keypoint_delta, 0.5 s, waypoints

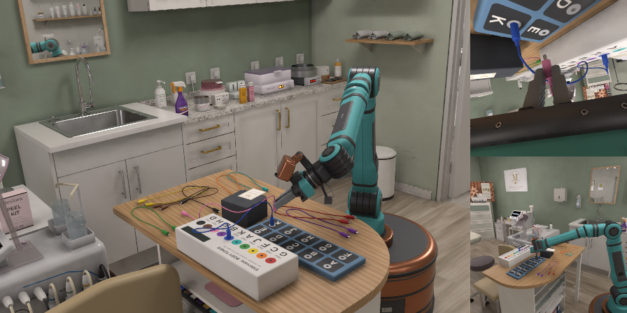R 99 624 1376, -81 58 1, -2 0 -100, 12. Base. Camera 740, -2 32 95, 100 6 0

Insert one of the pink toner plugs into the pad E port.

R465505501499500489500500512 B500500500
